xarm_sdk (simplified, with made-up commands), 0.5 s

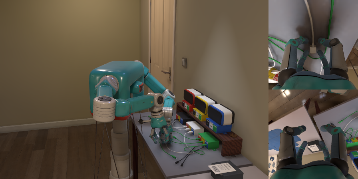R 348 -332 215, 16 2 -99, 62 78 12, 55, tips 0 -34 123, 34 0 123, 0 34 123, -34 0 123. L 310 41 17, -4 11 -99, -45 -89 -8, 40, tips 0 26 123, 26 0 123, 0 -28 123, -27 0 123. Base. Camera 570 -1514 816, -28 92 -27, 96 29 -1
right.set_servo_cartesian([348.3, -332.0, 215.0, 173.2, 6.3, 140.8])
right.set_gripper_position(372)
right.move_thumb(0.0, -34.1, 123.0)
right.move_index(34.0, 0.0, 122.8)
right.move_middle(0.0, 34.4, 123.5)
right.move_ring(-34.1, 0.0, 122.7)
left.set_servo_cartesian([309.7, 41.2, 16.9, -175.3, 4.8, -26.2])
left.set_gripper_position(273)
left.move_thumb(0.0, 26.2, 123.1)
left.move_index(25.9, 0.0, 123.1)
left.move_middle(0.0, -27.6, 123.3)
left.move_ring(-26.6, 0.0, 123.1)
base.move(0.0, 0.0, 0.0)

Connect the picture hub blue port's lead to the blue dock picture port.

right.set_servo_cartesian([348.1, -332.1, 215.1, 173.2, 6.3, 140.8])
right.move_thumb(0.0, -35.0, 122.9)
right.move_index(33.7, 0.0, 122.7)
right.move_middle(0.0, 34.7, 123.4)
right.move_ring(-34.4, 0.0, 122.7)
left.set_servo_cartesian([311.2, 43.0, 12.9, -175.3, 4.4, -25.7])
left.set_gripper_position(269)
left.move_thumb(0.0, 26.1, 123.6)
left.move_index(26.2, 0.0, 123.2)
left.move_middle(0.0, -26.4, 123.1)
left.move_ring(-26.6, 0.0, 122.8)
